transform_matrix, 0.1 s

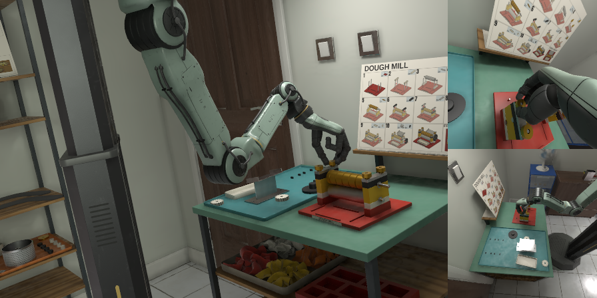R 570 275 908, -1 1 -100, 96 -26 -1, 14, tips 16 40 148, 31 72 149, 7 74 149, -13 52 68. Base. Camera -2 -1158 1300, 16 97 -20, 97 -19 -16
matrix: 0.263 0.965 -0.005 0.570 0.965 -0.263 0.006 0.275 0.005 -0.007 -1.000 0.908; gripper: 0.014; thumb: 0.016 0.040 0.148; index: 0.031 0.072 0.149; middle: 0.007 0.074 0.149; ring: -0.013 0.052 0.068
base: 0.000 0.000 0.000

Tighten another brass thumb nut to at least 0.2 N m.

matrix: 0.374 0.927 -0.007 0.570 0.927 -0.374 -0.001 0.274 -0.003 -0.006 -1.000 0.908; gripper: 0.001; thumb: 0.017 0.042 0.147; ring: -0.013 0.051 0.068
